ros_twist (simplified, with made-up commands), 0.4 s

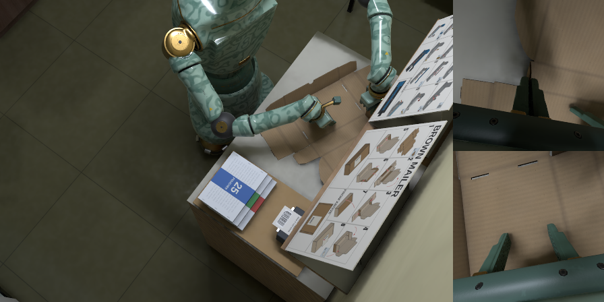R 558 75 18, 7 51 -85, 99 -13 0, 59. L 668 189 79, 19 -2 -98, -15 -99 0, 3. Base. Camera 1003 -631 1725, -31 18 -93, 61 79 -5

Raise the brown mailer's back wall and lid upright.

right_twist: {linear: {x: 0.000, y: 0.000, z: 0.000}, angular: {x: 0.00, y: 0.00, z: 0.00}}
right_gripper: {position: 0.060}
left_twist: {linear: {x: -0.134, y: 0.021, z: -0.008}, angular: {x: -0.05, y: -0.32, z: 0.00}}
left_gripper: {position: 0.003}
cmd_vel: {linear: {x: 0.000, y: 0.000}, angular: {z: 0.000}}
